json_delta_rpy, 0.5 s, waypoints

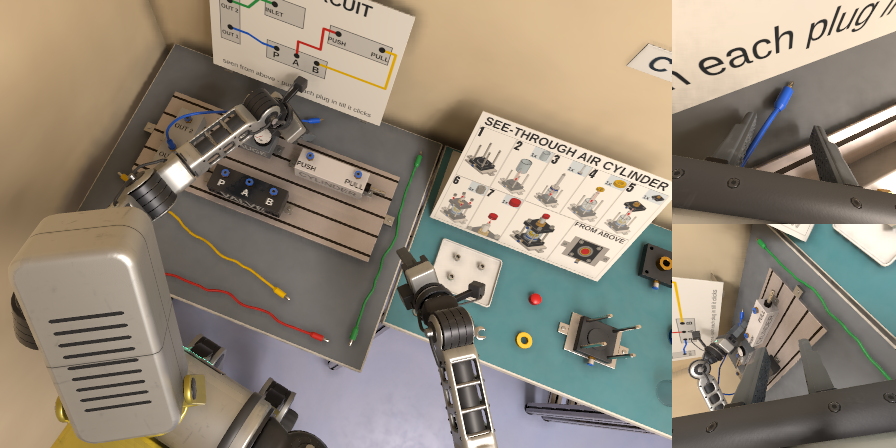R 459 -219 194, 50 52 -70, -33 -63 -70, 33. L 675 154 32, 44 -20 -87, -42 -91 0, 60. Base. Camera 151 -169 1182, 29 10 -95, 51 -86 6

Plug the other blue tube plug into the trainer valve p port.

{"right": {"position": {"x": 0.0, "y": -0.1, "z": 0.0}}, "left": {"position": {"x": -8.1, "y": -6.9, "z": -0.8}, "rotation": {"roll": 1.0, "pitch": 2.7, "yaw": -3.8}, "grip": 0.33}}
